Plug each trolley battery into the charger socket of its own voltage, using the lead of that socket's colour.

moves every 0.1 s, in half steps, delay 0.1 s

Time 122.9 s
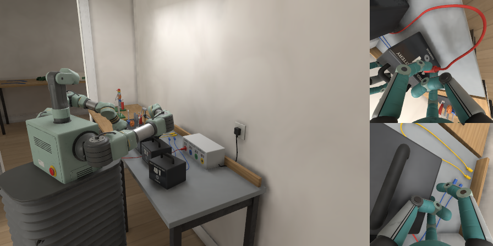C518 R450648636491582557592485537031t500529602i519510646m482510647e475594533 L412649614544587524425550457018t500472602i511500642m488499642e319585616

L501498496
hold
hold
R501496496
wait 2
L503512497
L505528496
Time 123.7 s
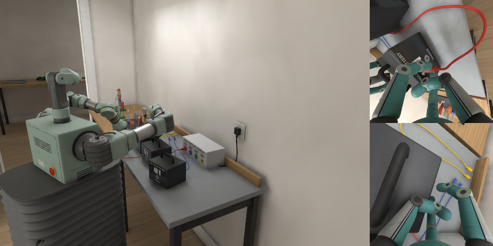C518 R451647635491582557592485537031t500529602i519510646m482510647e475594533 L412649614544587524425550457018t500472602i511500642m488499642e319585616

L508546497502500499500
R501498496 L509556497
L510552499
L513542500
hold
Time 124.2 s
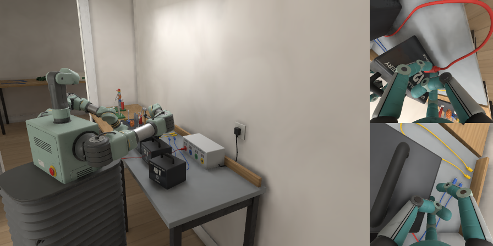C518 R451647635491582557592485537031t500529602i519510646m482510647e475594533 L413657614544586525425550457018t500472602i511500642m488499642e321590617

L506512498
hold
hold
hold
hold
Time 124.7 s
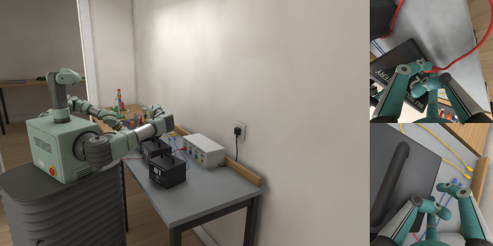C518 R451647635491582557592485537031t500528602i519510646m482510647e475594533 L414661614544586525425551458018t500472602i511500642m488499642e323592617

L504498499
L507498502
L508498504495500498500
L508496504489500493500
R499496496 L505496502484500491500
L503494503483500489500
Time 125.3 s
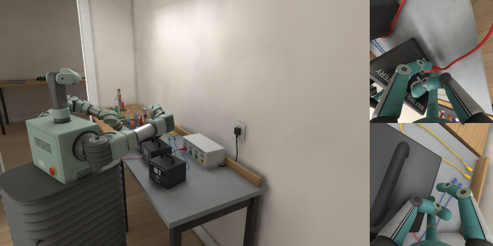C518 R451647635491582557592485537031t500528602i519510646m482510647e475594533 L415661615545586522426550456018t500472602i511500642m488499642e323593617

L501496502492500494500
L502498499505500502500
L505498496521500512500
R501498496 L507498495529500517500
L508498493531500517500
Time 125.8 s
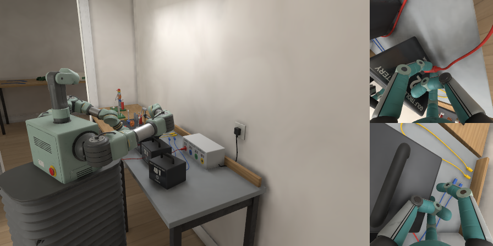C518 R451647635491582557592485537031t500529602i519510646m482510647e475594533 L416661616546586522426551456018t500472602i511500642m488500642e321594617

L509496495524500513500
R499498496 L508496497513500506500
L507494502499500498500
L506496504489500493500
L506496504483500489500
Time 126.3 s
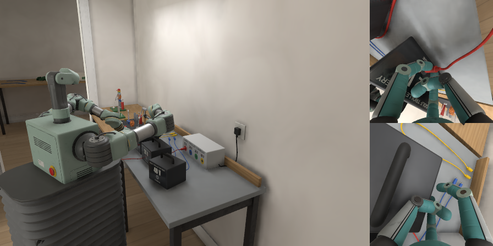C518 R451647635491582557592485537031t500529602i519510646m482510647e475594533 L417661615540586531423550461018t500472602i511501641m488501641e329590617

L506496504486500490500
hold
hold
hold
hold
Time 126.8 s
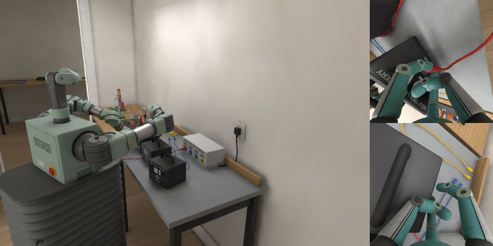C518 R450647635491582557592485537031t500528602i519510646m482510647e475594533 L417661616544586525425551458018t500472602i511502641m488502641e325592617

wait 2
L507498502
L508498504
L510498505
hold
L510498505
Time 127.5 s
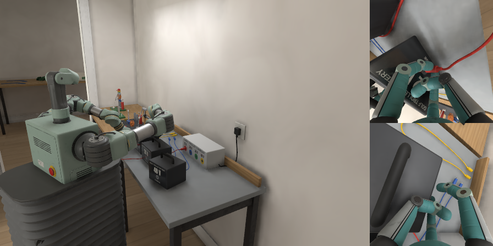C518 R450647635491582557592485537031t500528602i519510646m482510647e475594533 L417661616544586525425551457018t500472602i511503640m488502641e325592617

hold
L507498502
hold
hold
hold
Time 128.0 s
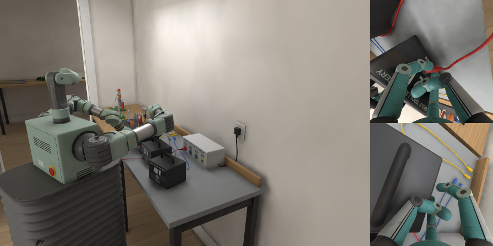C518 R450647635491582557592485537031t500529602i519510646m482510647e475594533 L417661616544586525425551458018t500472602i511503640m488503640e325592617

R498498494 L508496504
R495498493 L510496505
R493496492 L513494506
R493496492 L515494505
hold
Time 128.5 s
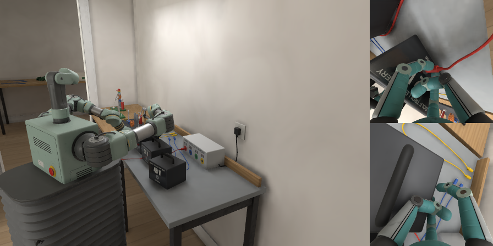C518 R450647634491582557592485537031t500529602i519510646m482510647e475594533 L418661617544586525425551457019t500472602i511504640m488503640e326592617

hold
R499498496
Rm499499499
Ri499500500
hold
Ri499500501m500498499
R499498496m500497499 L512496504
R496498495i499499500
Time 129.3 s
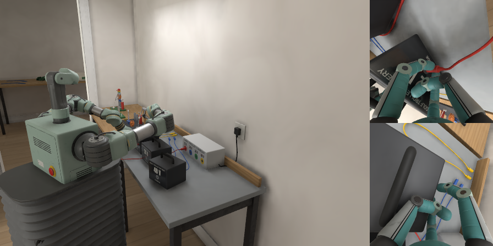C518 R449647634491582557592485537032t500529602i518511647m481511646e475594533 L418661617544586525425550457019t500472602i511505639m488504640e326592617

R494498494i500499499m501496500 L515494505
R493498492m501495501 L517494507
R493498492i501498498m501493501
Ri500497498m502492500
Ri500496498m501491498
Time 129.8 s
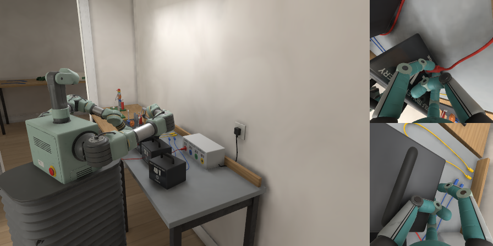C518 R449647634491582557592485536032t500529602i519512647m482512648e476594533 L419661617544586525425550457019t500472601i511505639m488505639e327592618

Ri499494498m501490496 Lt500501497
Ri498493499m500489495 Lt500502495
Lt500502495
Lt500499502
R494498496 L506494500
R499498498 L499496496
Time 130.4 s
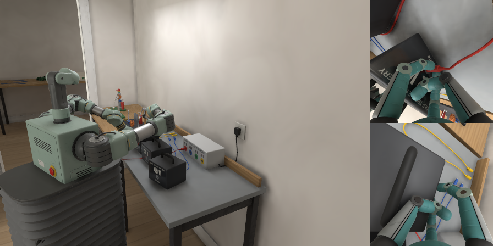C518 R449647634491582557592484536031t500528602i518510646m482511646e476594533 L419661617544586525425550457019t500473598i511506639m488505639e327592618

R504498501 L493496492
R510498503 L485498488
R510498503 L483498487500500500500
Ri500506501m500506502
R504496499i501506501m500512504
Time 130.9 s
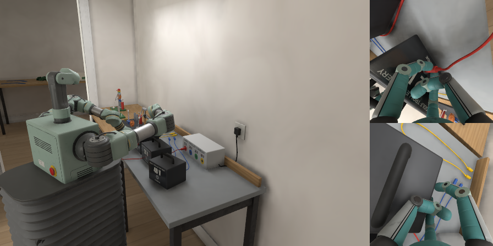C518 R450648635491582557592485537028t500528602i518506645m482505644e475594533 L418661616545586525425551458018t500472600i511500641m488500642e325592617

Ri501504501m500515505
Rm500503501
R501496496m500496499
Rm500493498
L499496496
